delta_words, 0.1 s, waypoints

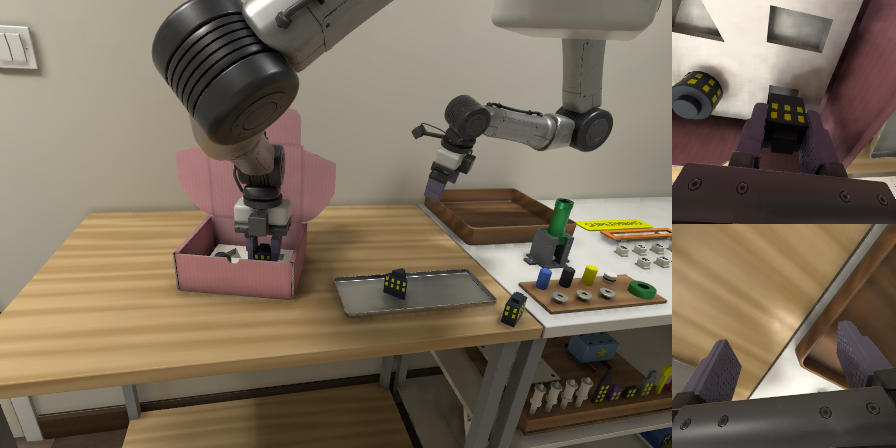R 269 292 900, -9 96 26, 55 -17 82, 94. L -117 370 668, 0 100 0, 100 0 -7, 33. Base. Camera 1239, 2 41 91, 100 -5 0

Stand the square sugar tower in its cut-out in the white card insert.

R right 0 L down 18 near 1 tipaway 0 close 6 B500500500
